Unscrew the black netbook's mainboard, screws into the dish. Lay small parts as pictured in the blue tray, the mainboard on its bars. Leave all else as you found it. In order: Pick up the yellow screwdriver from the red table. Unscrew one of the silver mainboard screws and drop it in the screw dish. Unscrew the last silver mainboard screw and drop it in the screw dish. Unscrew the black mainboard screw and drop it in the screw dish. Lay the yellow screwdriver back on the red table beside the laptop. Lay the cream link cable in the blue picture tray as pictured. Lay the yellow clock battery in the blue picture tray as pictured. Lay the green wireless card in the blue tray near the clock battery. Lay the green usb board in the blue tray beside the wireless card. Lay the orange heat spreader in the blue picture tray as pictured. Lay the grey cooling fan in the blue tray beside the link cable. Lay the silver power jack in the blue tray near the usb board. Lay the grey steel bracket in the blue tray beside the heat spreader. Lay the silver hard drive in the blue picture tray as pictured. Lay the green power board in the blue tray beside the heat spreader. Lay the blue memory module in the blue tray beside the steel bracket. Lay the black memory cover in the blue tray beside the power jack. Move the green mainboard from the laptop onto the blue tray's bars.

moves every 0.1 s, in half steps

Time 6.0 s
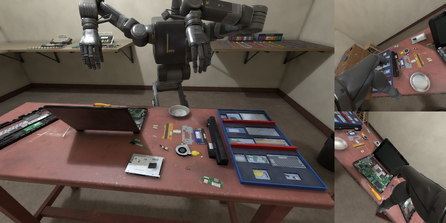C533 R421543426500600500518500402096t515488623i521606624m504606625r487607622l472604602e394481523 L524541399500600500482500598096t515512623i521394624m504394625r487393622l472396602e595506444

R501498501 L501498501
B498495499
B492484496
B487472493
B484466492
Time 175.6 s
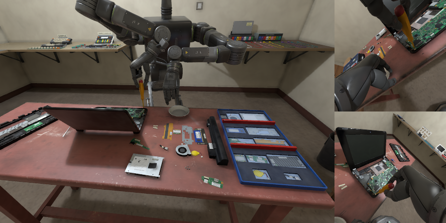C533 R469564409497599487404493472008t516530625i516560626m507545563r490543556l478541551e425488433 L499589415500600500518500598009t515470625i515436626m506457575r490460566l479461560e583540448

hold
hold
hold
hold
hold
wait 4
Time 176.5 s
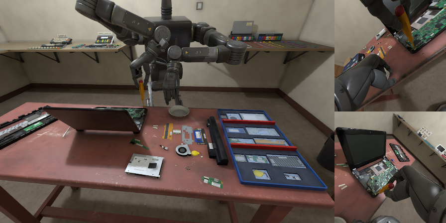C533 R469564409497599487404493472008t516530625i516560626m507545563r490543556l478541551e425488433 L499589415500600500518500598009t515470625i515436626m506457575r490460566l479461560e583540448

R501496501
R501492501
R500492500e504490504
Re501490504
R499502501
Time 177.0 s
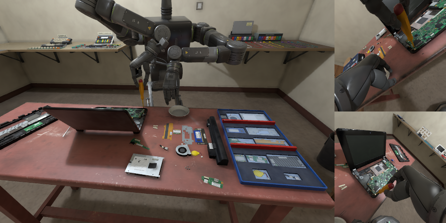C533 R469563409497599487404493472008t516530625i516560626m507545563r490543556l478541551e425487434 L499589415500600500518500598009t515470625i515436626m506457575r490460566l479461560e583540447

R500506503
hold
hold
hold
hold
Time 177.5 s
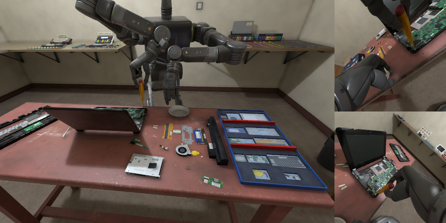C533 R469564409497599487404493472008t516530625i516560626m507545563r490543556l478541551e425487434 L499589415500600500518500598009t515470625i515436626m506457575r490460566l479461560e583540447

hold
hold
Rt500510497i501491497
hold
hold
hold
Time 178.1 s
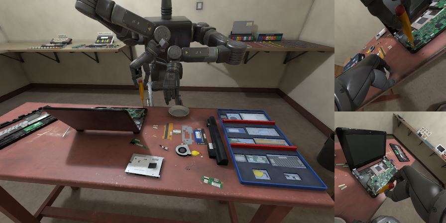C533 R469564409497599487404493472007t515530624i516561626m507545563r490543556l478541551e425487434 L499589415500600500518500598009t515470625i515436626m506457575r490460566l479461560e583540447

R497500500500452500500
R493500498500404500500
R490500498500378500500e385502547
R492500497500374500500e369514562
R495500494500376500500e362534575
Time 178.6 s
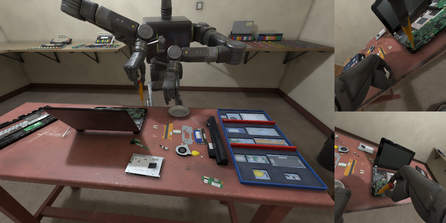C533 R468564408508599490458494409007t515530624i516561626m507545563r490543556l478541551e405488442 L499589415500600500518500598009t515470625i515436626m506457575r490460566l479461560e583540447

R497500494499380499500e364552583
R499500496499392499500
R500500497497406500500
R502502496499414499500e447532549
R503502497499422499500
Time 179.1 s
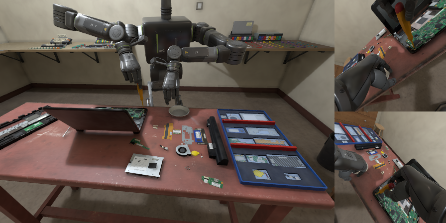C533 R468564407513599499542494409007t515530624i516561626m507545563r490543556l478541551e381499459 L499589415500600500518500598009t515470625i515436626m506457575r490460566l479461560e583540447

R502500496499430499500
R502500496500436500500e487528504
R502500496500436500500e493546490
R503500497500432500500e494560481
R504500499499428499500e504562472 Le500498500
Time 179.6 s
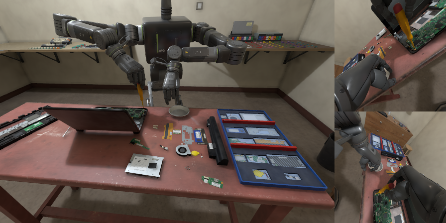C533 R468564406511599506585494448007t515530624i516561626m507545563r490543556l478541551e378507459 L499589415500600500518500598009t515470625i515436626m506457575r490460566l479461560e583540447

R506500500500426497500e515558464
R508500500501414499500e534554446
R508500500500394500500
R511500500500380500500
R513500505501374499500e601512411
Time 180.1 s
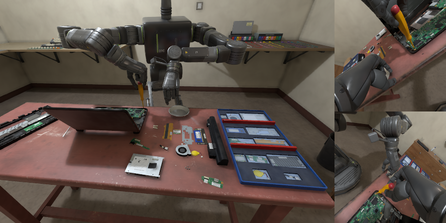C533 R469564405503599513595494530007t515530624i516561626m507545563r490543556l478541551e389518445 L499589415500600500518500598009t515470625i515436626m506457575r490460566l479461560e583540447

R511500506501374499500e612504417
R508500509501374499500e614492429
R507500510500374500500e614492440
R507500510500374503500e609480455
R507500510500374503500e601452471
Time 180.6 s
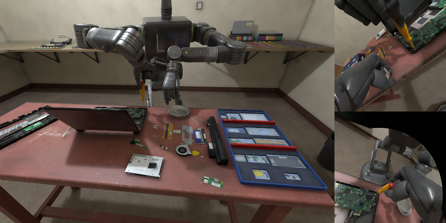C533 R471564407490599508516493598007t515530624i516561626m507545563r490543556l478541551e416516428 L499589415500600500518500598009t515470625i515436626m506457575r490460566l479461560e583540447

R504500513501374501500e592418487
R500500511501374501500e581406501
R495498510500374500500e559422508
R496500507501404501500e532454508
R497500506500454503500e511486503
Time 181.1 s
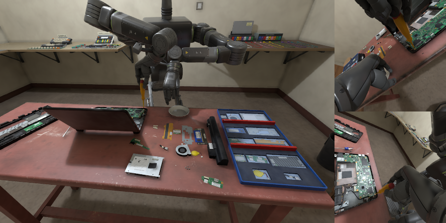C533 R470564409487599497429493570007t515530624i516561626m507545563r490543556l478541551e432498428 L499589415500600500518500598009t515470625i515436626m506457575r490460566l479461560e583540447

R499500501
R500500500500500500500
hold
hold
R500486503
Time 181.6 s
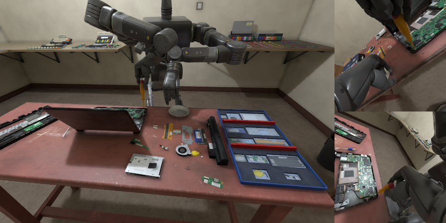C533 R470564408487599497427493568007t515530624i516561626m507545563r490543556l478541551e433497428 L499589415500600500518500598009t515470625i515436626m506457575r490460566l479461560e583540447

R500474503
R500476503
hold
hold
R501496501
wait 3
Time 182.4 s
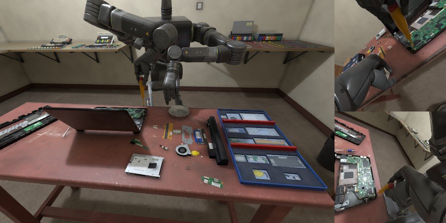C533 R470561409487599497428493569007t515530624i516561626m507545563r490543556l478541551e432496428 L499589415500600500518500598009t515470625i515436626m506457575r490460566l479461560e583540447

R501498499500548500500e496508498
R503500494500596500500
R502500493500622500500e467518500
R499502493500624500500
R497498494499624499500e427508516
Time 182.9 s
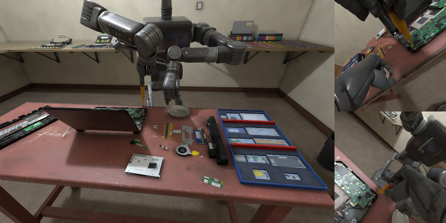C533 R471561407488599506494493600007t515530624i516561626m507545563r490543556l478541551e426499429 L499589415500600500518500598009t515470625i515436626m506457575r490460566l479461560e583540447

R496498496499624499500e403528522
R494498497499622499500e384542534
R493500498500624500500e378542548
R493500498500624500500
R494498500497622500500
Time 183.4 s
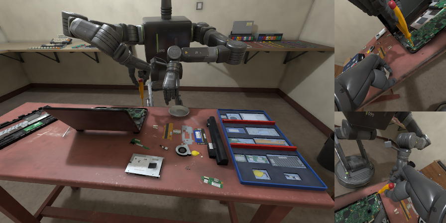C533 R470562406499599514586493551007t515530624i516561626m507545563r490543556l478541551e399506439 L499589415500600500518500598009t515470625i515436626m506457575r490460566l479461560e583540448

R494498503497620500500e405492583 Le500502500
R496496504497614500500
R497496506499598499500e448474568
R498498504499582499500
R498500504499572501500
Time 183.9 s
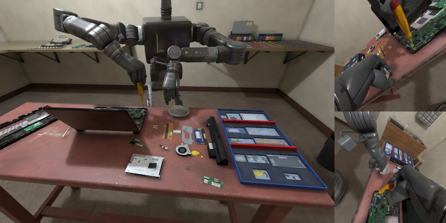C533 R468562406510599508592494462007t515530624i516561626m507545563r490543556l478541551e382502457 L499589415500600500518500598009t515470625i515436626m506457575r490460566l479461560e584540447

R500498506499568501500
R500496508500564500500e495474521
R501496507500562500500e493498510
R498500504500562500500e494520497
R498500504500564500500e499528487
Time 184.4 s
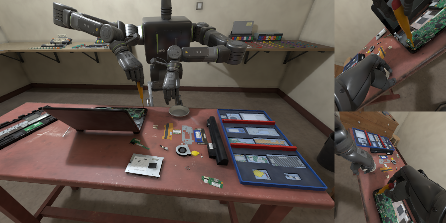C533 R468562407512599502558494419007t515530624i516561626m507545563r490543556l478541551e380498461 L499589415500600500518500598009t515470625i515436626m506457575r490460566l479461560e583540447

R500498503499576501500e509532469
R501496504499586501500
R503496506500596500500
R504498507500608500500
R504500507499616501500
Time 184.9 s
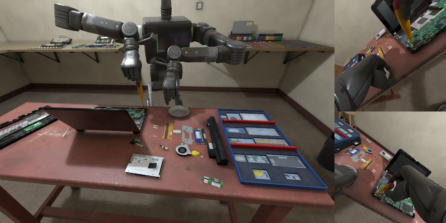C533 R468562407511599493485495401007t515530624i516561626m507545563r490543556l478541551e390498449 L499589415500600500518500598009t515470625i515436626m506457575r490460566l479461560e583540447

R504500507500622503500e633462417
R504498507501626501500e635470431
R507498507503624503500e639454455
R507498507503606503500e615454477
R505496506500562503500e567470492
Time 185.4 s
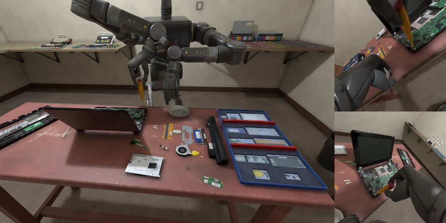C533 R468563408499599488408494462007t515530624i516561626m507545563r490543556l478541551e421488435 L499589415500600500518500598009t515470625i515436626m506457575r490460566l479461560e583540447

hold
hold
hold
hold
hold
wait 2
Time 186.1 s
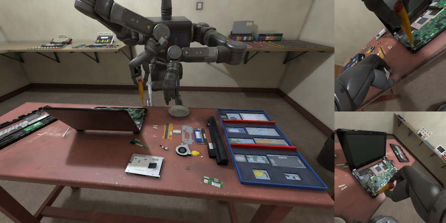C533 R468563409497599488404494471007t515530624i516561626m507545563r490543556l478541551e424487434 L499589415500600500518500598009t515470625i515436626m506457575r490460566l479461560e583540447

hold
R501496501
R501498499
R501504499500502500500
R501510501
R500508503
hold
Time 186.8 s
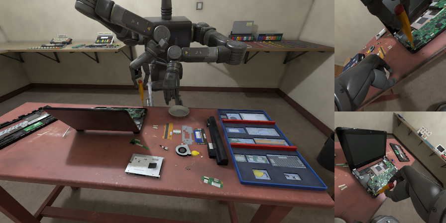C533 R469564408497599488404494472007t515530624i516561626m507545563r490543556l478541551e425487434 L499589415500600500518500598009t515470625i515436626m506457575r490460566l479461560e583540447

hold
R501500501
hold
hold
hold
R499500501500454500500
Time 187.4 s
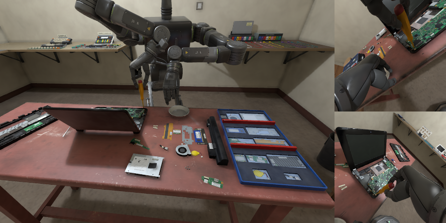C533 R469564408497599488404494472007t515530624i516561626m507545563r490543556l478541551e425488434 L499589415500600500518500598009t515470625i515436626m506457575r490460566l479461560e583540447

R496500498500410500500e430492527
R494500500500388500500
R494500500500384500500e387512551
R497498497500384500500
R499498496500386500500e373540572
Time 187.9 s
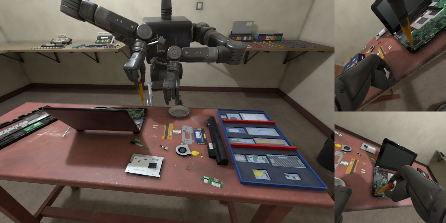C533 R468564407507599491462495408007t515530624i516561626m507545563r490543556l478541551e401489444 L499589415500600500518500598009t515470625i515436626m506457575r490460566l479461560e583540447

R500496497499392499500
R501496499499398499500e411542569
R503498497499410499500
R504498499499424499500
R504498499500432497500
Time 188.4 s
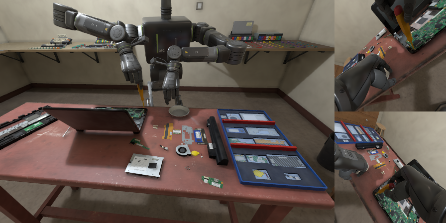C533 R468564407511599499543495410007t515530624i516561626m507545563r490543556l478541551e381498459 L499589415500600500518500598009t515470625i515436626m506457575r490460566l479461560e583540448

R503496497501434499500
R503496497500436500500e490532498
R503498500497436500500e489554491
R503498500499434499500e496560481
R503496500500428500500
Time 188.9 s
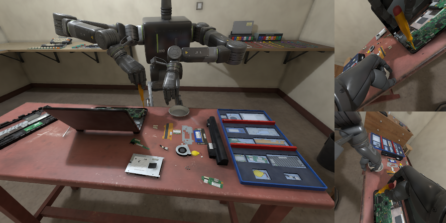C533 R469564406510599506584494447007t515530624i516561626m507545563r490543556l478541551e379508458 L499589415500600500518500598009t515470625i515436626m506457575r490460566l479461560e583540447

R507496502500418500500
R508496503499412499500
R507498504499402499500
R507498504499392499500e573516426
R508498506500386500500e590504424
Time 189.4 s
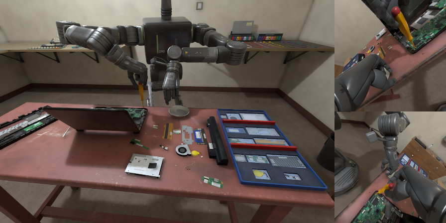C533 R469564406503599512597494524007t515530624i516561626m507545563r490543556l478541551e390514444 L499589415500600500518500598009t515470625i515436626m506457575r490460566l479461560e584540447

R508498506500384500500e599504427
R507498507500386500500e601504435
R504500507500386500500e599502445
R501496507499386501500e596494456
R500498508497386503500e592480466
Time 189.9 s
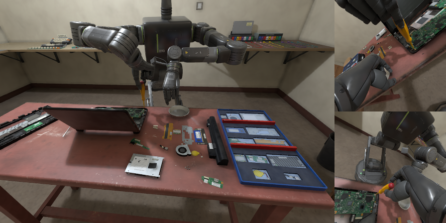C533 R470564407493599510531493595007t515530624i516561626m507545563r490543556l478541551e414514429 L499589415500600500518500598009t515470625i515436626m506457575r490460566l479461560e583540447

R501496507497386503500e586448480
R501496507497394503500e575428493
R498498504500430503500e551446499
R497496503501472501500
R497498503500494500500
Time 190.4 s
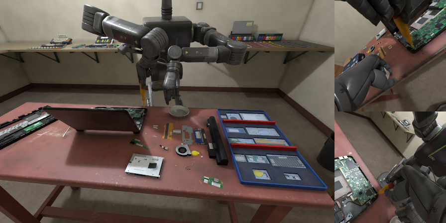C533 R470564408488599502462493592007t515530624i516561626m507545563r490543556l478541551e428503427 L499589415500600500518500598009t515470625i515436626m506457575r490460566l479461560e583540447

R499498501
hold
R501496501
R501490501
R501488501500524500500
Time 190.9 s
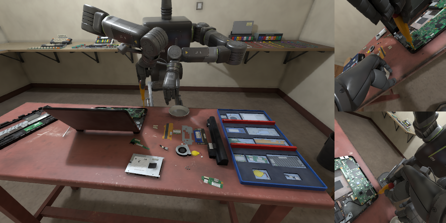C533 R470564408488599502461494592007t515530624i516561626m507545563r490543556l478541551e428502427 L499589415500600500518500598009t515470625i515436626m506457575r490460566l479461560e583540447

R503492500499568501500e473504506
R500498497500600500500e454506510
R499498496500612500500
R499498496500614500500
R497498497500616500500
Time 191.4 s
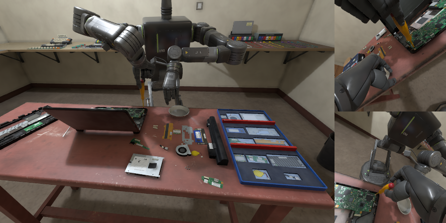C533 R470563407492599510539494592007t515530624i516561626m507545563r490543556l478541551e415504431 L499589415500600500518500598009t515470625i515436626m506457575r490460566l479461560e583540447

R497496497499614499500
R496496498499614499500e392522560
R497496500499614499500
R497498500500614500500
R497496500500610500500e427484574 Le500500500
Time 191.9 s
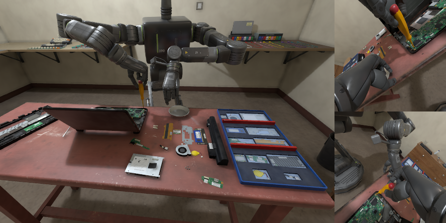C533 R469563406503599512598495516007t515530624i516561626m507545563r490543556l478541551e390507446 L499589415500600500518500598009t515470625i515436626m506457575r490460566l479461560e583540447

R497496503499598499500
R497496503497590500500
R498498504499578501500e477464543
R500496503500568500500
R501496504500560500500
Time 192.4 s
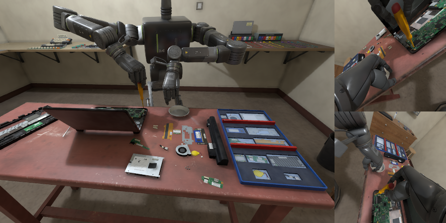C533 R469563406510599506583494445007t515530624i516561626m507545563r490543556l478541551e381499459 L499589415500600500518500598009t515470625i515436626m506457575r490460566l479461560e584540448

R500498506500560500500e498482513
R500498506500562500500e494508503
R498498504500566500500e497522491
R499496501499570501500e506524478
R500498503499580501500e521530458
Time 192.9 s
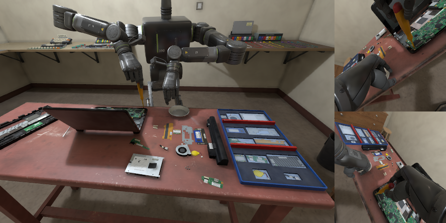C533 R468563407512599500541495409007t515530624i516561626m507545563r490543556l478541551e381500459 L499589415500600500518500598009t515470625i515436626m506457575r490460566l479461560e583540447

R501496504500596500500e543518438
R503496506499608499500
R503496506499612501500
R504498507500614503500e622458419
R504498507501616501500e628460432
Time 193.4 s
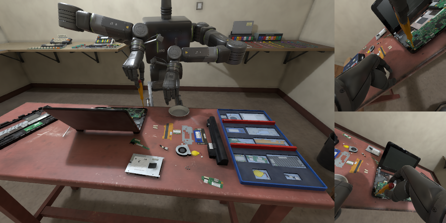C533 R468563407507599490454495411007t515530624i516561626m507545563r490543556l478541551e400498441 L499589415500600500518500598009t515470625i515436626m506457575r490460566l479461560e583540448

R504496507500616503500e626454450
R505498509501616501500e624442472
R505498506501588501500e594448489
R504494504500544503500
R500496503501512501500
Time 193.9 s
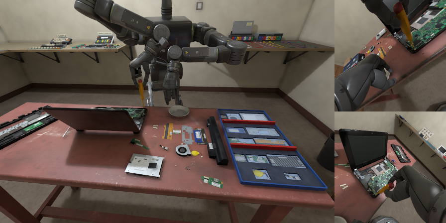C533 R469563408497599488405494471007t515530624i516561626m507545563r490543556l478541551e424487434 L499589415500600500518500598009t515470625i515436626m506457575r490460566l479461560e583540447

hold
hold
Rt502509498i501490497
hold
hold
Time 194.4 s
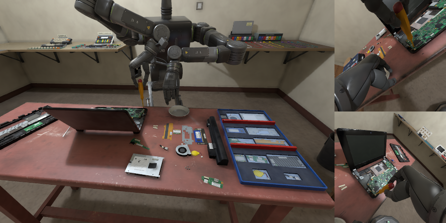C533 R468563408497599489404494471008t516530624i515560626m507545563r490543556l478541551e424487434 L499589415500600500518500598009t515470625i515436626m506457575r490460566l479461560e583540447

hold
R500500503
R503504503
hold
R501500501
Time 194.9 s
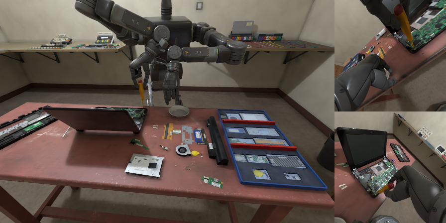C533 R469564408497599489404494471008t516530624i515560626m507545563r490543556l478541551e425488434 L499589415500600500518500598009t515470625i515436626m506457575r490460566l479461560e583540447

hold
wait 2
Rt500509498
hold
hold
R501498504
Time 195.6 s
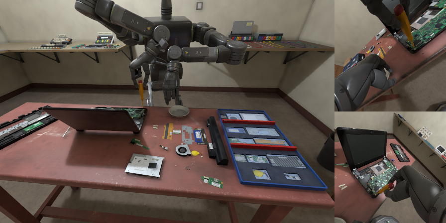C533 R469564408497599489404494471008t516530625i515560626m507545563r490543556l478541551e425488434 L499589415500600500518500598009t515470625i515436626m506457575r490460566l479461560e583540447

hold
hold
hold
hold
hold
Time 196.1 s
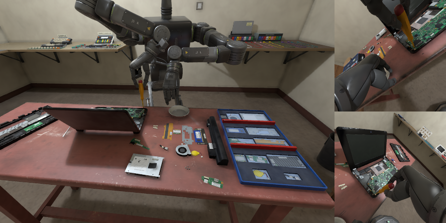C533 R469564408497599489404494471008t516530625i515560626m507545563r490543556l478541551e425488434 L499589415500600500518500598009t515470625i515436626m506457575r490460566l479461560e583540447

hold
R501496504
hold
hold
R501498501t500510497
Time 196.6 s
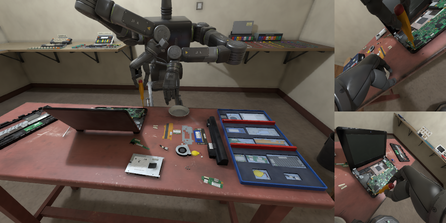C533 R469564409497599489404494471008t516530625i515560626m507545563r490543556l478541551e425487434 L499589415500600500518500598009t515470625i515436626m506457575r490460566l479461560e583540447

hold
hold
hold
R501498501
R503498500
hold
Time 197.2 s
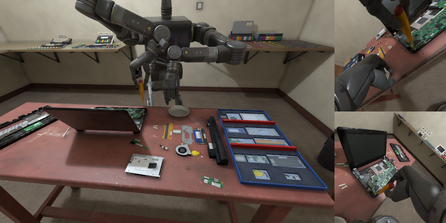C533 R469564408497599489404494471008t515530624i515561626m507545563r490543556l478541551e425488434 L499589415500600500518500598009t515470625i515436626m506457575r490460566l479461560e583540447

hold
hold
hold
hold
R499498501
R497496500
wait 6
R499500501
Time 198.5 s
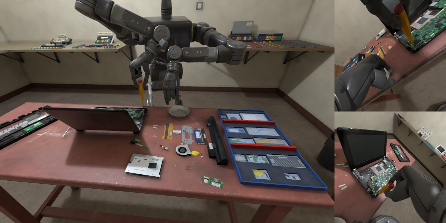C533 R469564408497599489404494471008t515530624i515561626m507545563r490543556l478541551e424488434 L499589415500600500518500598009t515470625i515436626m506457575r490460566l479461560e583540447

hold
hold
hold
hold
R501498501
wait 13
